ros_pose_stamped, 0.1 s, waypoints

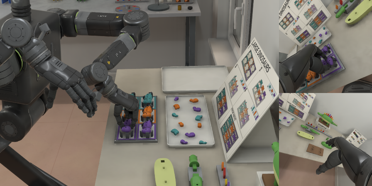R 357 -399 312, 0 0 -100, 100 0 0, 96, tips 15 -12 123, 21 106 124, 4 106 125, -13 107 122, -28 104 102. L 392 -47 47, -2 5 -100, -98 -20 1, 8, tips 15 -28 124, 16 -59 126, 6 -44 66, -10 -42 58, -21 -41 53. Base. Camera 779 -1266 827, -24 86 -46, 97 25 -4
right_pose: {position: {x: 0.3566, y: -0.3986, z: 0.3116}, orientation: {x: -0.707, y: -0.707, z: 0.000, w: 0.002}}
right_gripper: {position: 0.0960}
right_thumb: {thumb_x: 0.0150, thumb_y: -0.0120, thumb_z: 0.1231}
right_index: {index_x: 0.0211, index_y: 0.1056, index_z: 0.1242}
right_middle: {middle_x: 0.0040, middle_y: 0.1063, middle_z: 0.1253}
right_ring: {ring_x: -0.0125, ring_y: 0.1067, ring_z: 0.1216}
right_little: {little_x: -0.0281, little_y: 0.1044, little_z: 0.1022}
left_pose: {position: {x: 0.3923, y: -0.0466, z: 0.0467}, orientation: {x: -0.775, y: 0.632, z: 0.026, w: 0.013}}
left_gripper: {position: 0.0077}
left_thumb: {thumb_x: 0.0152, thumb_y: -0.0285, thumb_z: 0.1244}
left_index: {index_x: 0.0158, index_y: -0.0586, index_z: 0.1259}
left_middle: {middle_x: 0.0064, middle_y: -0.0438, middle_z: 0.0657}
left_ring: {ring_x: -0.0104, ring_y: -0.0417, ring_z: 0.0584}
left_little: {little_x: -0.0213, little_y: -0.0408, little_z: 0.0530}
base: {forward: 0.0000, left: 0.0000, turn_left: 0.000}

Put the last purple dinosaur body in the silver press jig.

right_pose: {position: {x: 0.3564, y: -0.3986, z: 0.3118}, orientation: {x: -0.707, y: -0.707, z: 0.000, w: 0.001}}
left_pose: {position: {x: 0.3915, y: -0.0456, z: 0.0375}, orientation: {x: -0.775, y: 0.632, z: 0.027, w: 0.013}}
left_gripper: {position: 0.0000}
left_thumb: {thumb_x: 0.0156, thumb_y: -0.0361, thumb_z: 0.1235}
left_index: {index_x: 0.0167, index_y: -0.0525, index_z: 0.1246}
left_middle: {middle_x: 0.0064, middle_y: -0.0441, middle_z: 0.0654}
left_ring: {ring_x: -0.0106, ring_y: -0.0416, ring_z: 0.0583}
left_little: {little_x: -0.0207, little_y: -0.0409, little_z: 0.0532}
base: {forward: 0.0000, left: -0.0002, turn_left: 0.000}
